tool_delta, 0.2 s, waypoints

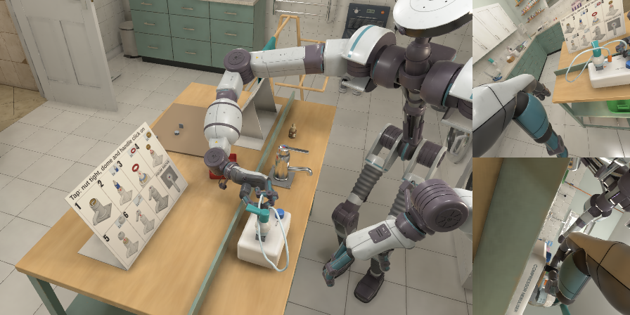R 90 872 835, 19 13 -97, 98 -12 17, 0, tips 24 43 132, 27 71 135, 9 56 79. L 291 753 516, 0 100 0, 98 0 18, 119, tips 22 14 152, 30 -130 154, 6 -130 154. Base. Camera 985, 0 62 78, 100 0 0

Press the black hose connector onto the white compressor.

R502500500500500500500t505517492i504483490m500500500 L500499500 B500500500
